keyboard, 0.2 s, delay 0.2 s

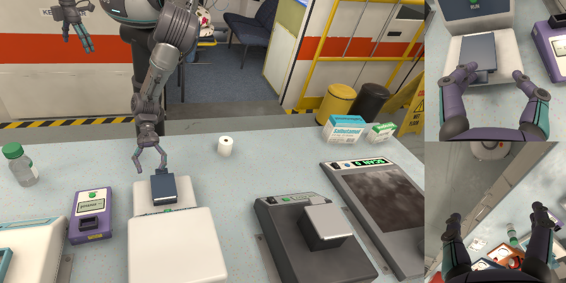R -338 309 710, 0 100 0, 84 0 -54, 83, tips 0 -50 96, 8 49 97, -8 49 97. L -110 507 457, 19 56 -81, -98 17 -11, 43, tips 0 27 96, 8 -26 97, -8 -28 97. Camera 580, 6 66 75, 100 -9 0

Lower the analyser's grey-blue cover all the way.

L> a3 r19 w12 z12 thumb 0 8 0 index 0 -6 0 middle 0 -8 1
